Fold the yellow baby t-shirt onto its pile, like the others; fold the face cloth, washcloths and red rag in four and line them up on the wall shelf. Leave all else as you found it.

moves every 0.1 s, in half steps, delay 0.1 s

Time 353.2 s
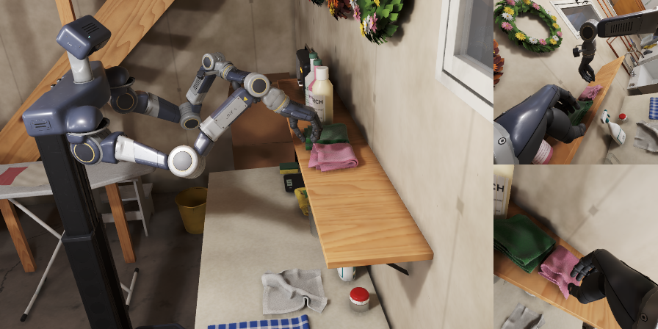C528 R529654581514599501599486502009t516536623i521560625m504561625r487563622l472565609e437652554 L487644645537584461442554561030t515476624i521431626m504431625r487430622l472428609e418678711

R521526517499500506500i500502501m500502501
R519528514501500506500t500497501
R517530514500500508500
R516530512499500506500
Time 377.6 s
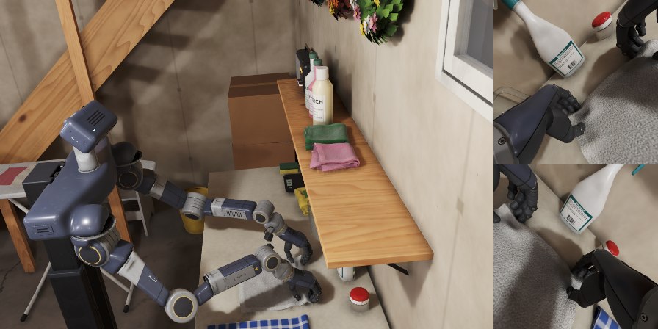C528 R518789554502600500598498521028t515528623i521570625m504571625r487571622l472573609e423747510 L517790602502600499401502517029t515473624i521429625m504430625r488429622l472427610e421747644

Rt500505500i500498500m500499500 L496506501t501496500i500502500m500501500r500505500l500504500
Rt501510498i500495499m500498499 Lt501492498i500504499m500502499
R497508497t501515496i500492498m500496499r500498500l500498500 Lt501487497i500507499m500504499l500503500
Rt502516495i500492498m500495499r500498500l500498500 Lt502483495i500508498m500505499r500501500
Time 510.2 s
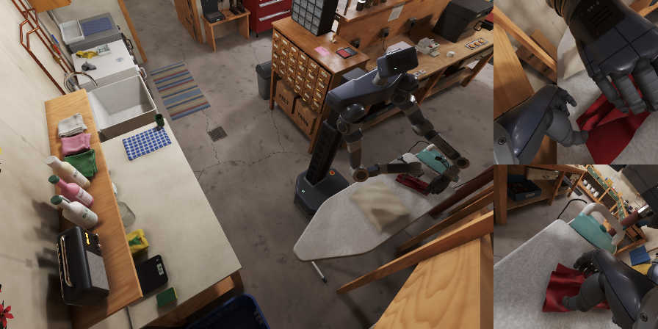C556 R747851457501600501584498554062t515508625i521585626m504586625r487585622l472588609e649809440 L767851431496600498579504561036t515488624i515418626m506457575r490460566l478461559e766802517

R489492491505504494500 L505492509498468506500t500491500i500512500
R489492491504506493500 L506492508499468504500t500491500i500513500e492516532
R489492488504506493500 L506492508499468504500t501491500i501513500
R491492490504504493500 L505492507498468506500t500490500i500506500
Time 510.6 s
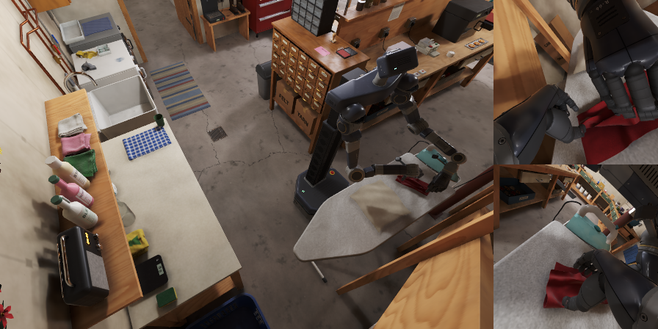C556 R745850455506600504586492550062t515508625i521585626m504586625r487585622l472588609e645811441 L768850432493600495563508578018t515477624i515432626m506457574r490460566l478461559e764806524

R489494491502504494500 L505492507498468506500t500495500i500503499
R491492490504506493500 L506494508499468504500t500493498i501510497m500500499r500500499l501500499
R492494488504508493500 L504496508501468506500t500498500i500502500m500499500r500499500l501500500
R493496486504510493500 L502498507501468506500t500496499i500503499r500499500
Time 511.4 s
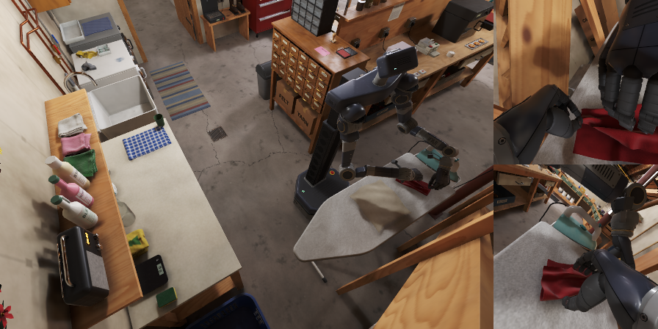C556 R743847449521598508590478538062t515508625i521585626m504586625r487585622l472588609e636816447 L771848435487599491515511598000t516462623i517447623m506457574r490460565l479461559e755815534

R496496486503514490500 L503500505504468508500t500496499i500504499m500500497r500500497l501500497
R494496485503514490500 L502500507502470507500t499504502i499494503m500500502r500500502l500500502e487508510
R494496485503512490500 L502500507503470505500t500499500i500499500m500500503r500500503l500500503
R496496483503512490500 L502500507505468507500t499503502i499495502r500500502
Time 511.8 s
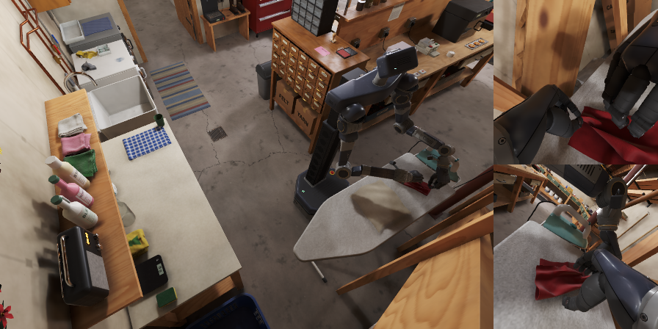C556 R743846446529595508591470528062t515508625i521585626m504586625r487585622l472588609e632819451 L772849436483598489490509599000t515462623i516445625m506456572r490460564l479461558e750817536

R494496485503514490500 L503500505504468508500i499497501m500500501r500500501l500500501
R494498485503514490500 L502500504504468508500
R496498486503512490500 L502500504502468507500t500501500
R496496486503510490500 L501500506502472507500
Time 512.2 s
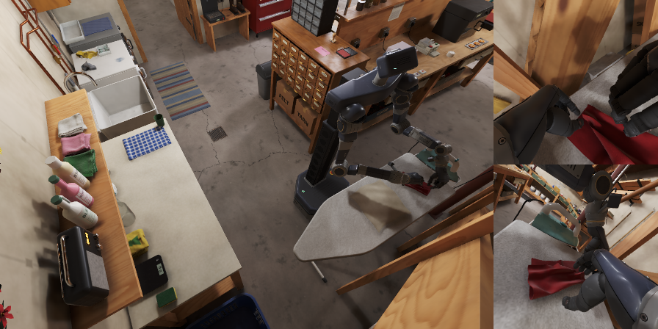C556 R742846442537593507591462518062t515508625i521585626m504586625r487585622l472588609e629822457 L773849437480597488466505594000t515464625i516442626m506456574r490460566l479461560e746819537

R496496492502510491500 L501500506503478505500
R497498495 L500500503502486504500
R497500497500502497500
hold
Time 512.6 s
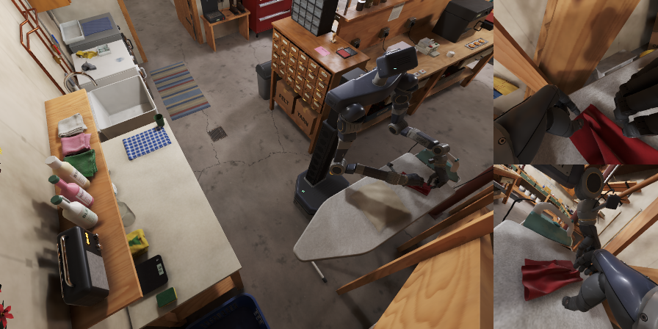C556 R742845440542591506590458513062t515508625i521585626m504586625r487585622l472588609e628823460 L773849437478597486453502588000t515465624i516442626m506456574r490460566l479461560e743821537

L499498502
R499498502
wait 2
R500498503
hold
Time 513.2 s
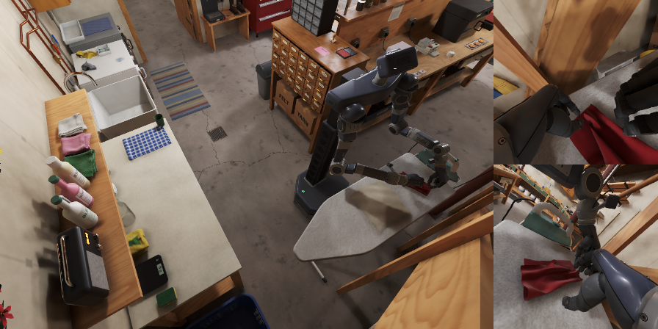C556 R742845440542590506589457513062t515508625i521585626m504586625r487585622l472588609e628823461 L773849437478597486453502588000t515465624i516442626m506456574r490460566l479461560e743821537

L500500503
hold
L499498502
hold
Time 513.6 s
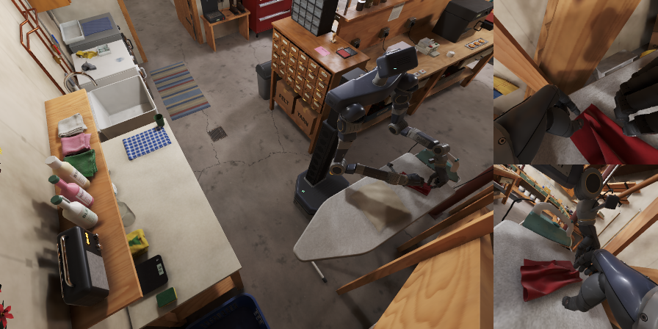C556 R743845440542590506590457513062t515508625i521585626m504586625r487585622l472588609e628823460 L773849437478597486453502588000t515465624i516442626m506456574r490460566l479461560e743821537

Rt513507501i500508499m500503501r500501500
Rt541529495i502526494m500514501r500510500l499502499
Rt554553479i504545483m500538497r498525498l496511496
Rt540570461i505546475m500556483r497544487l492521490
Rt500571454i503528480m501547480r496541483l491527483
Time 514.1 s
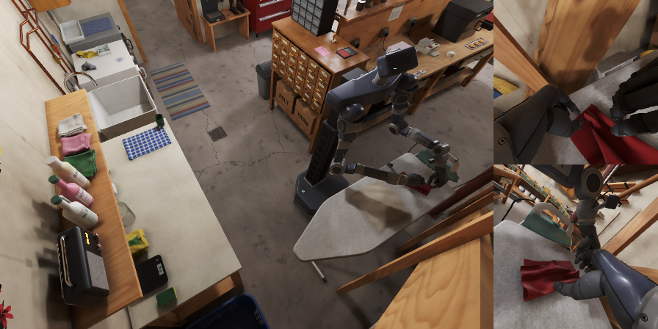C556 R743845440542590506590457513059t555533621i523612620m504602627r487597622l471591608e628823460 L773849437478597486453502588000t515465624i516442626m506456574r490460566l479461560e743821537

Rt484547468i502514487m501528481r497533478l492523481
Rt484521486
Rt497501500i498494506m500498502r499507493l498506493
Rt498488509i491465525m499466519r500482513l500497502
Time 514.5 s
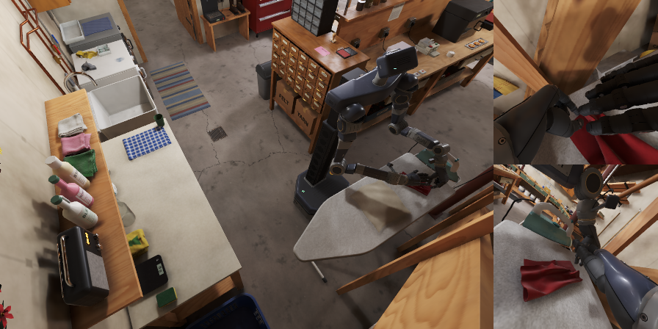C556 R743845440542590506590457513030t559602575i526642598m505651605r483643600l461620588e628823460 L773849437478597486453502588000t515465624i516442626m506456574r490460566l479461560e743821537

Rt491474513i490432529m499415511r504430519l505462518
Rt479462509i494423518m501405474r507402487l513426503
Rt468455496i499441503m503433450r507422452l515426472
Rt474467493i501472497r504465454l509456459
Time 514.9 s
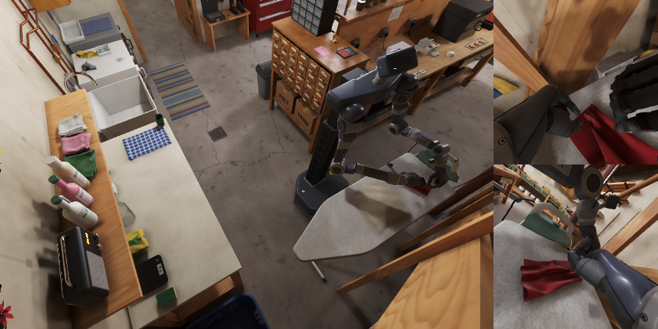C556 R743845440542590506590457513000t548579589i516580629m504568616r486574616l469582604e628823460 L773849437478597486453502588000t515465624i516442626m506456574r490460566l479461560e743821537

Rt484481496i500492498l505488472
Rt493494498i500496499m500499496r500499493l504500491
Rt498499498i500497499r500500495l501500496
Rt499500504i499505501
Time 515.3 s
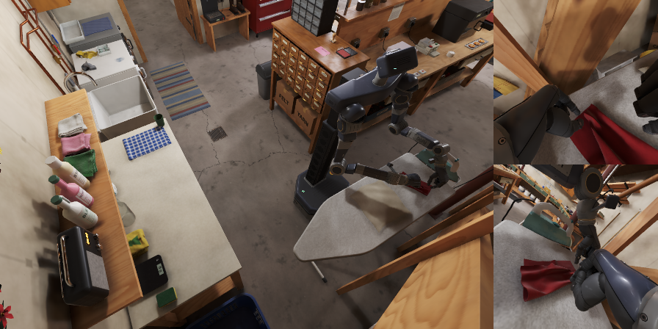C556 R743845440542590506590457513000t523546582i517551626m506544575r490540571l477538564e628823460 L773849437478597486453502588000t515465624i516442626m506456574r490460566l479461560e743821537

Rt497493526i498524504
Rt495469542i498542502l501500499
Rt494451536i499546498l501501499
Rt495450516i500533495l501501499
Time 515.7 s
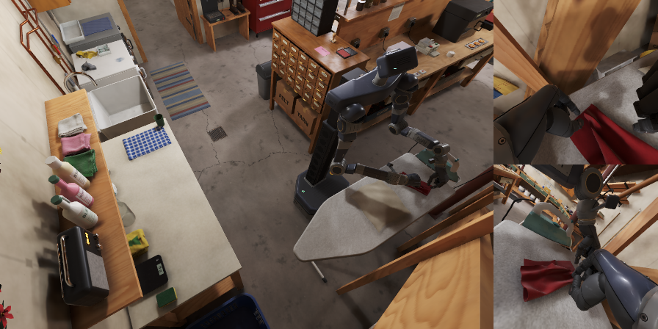C556 R743845440542590506590457513005t520539607i515573629m506544575r490540566l478538561e628823460 L773849437478597486453502588000t515465624i516442626m506456574r490460566l479461560e743821537

Rt498471501
Rt499486497
hold
hold
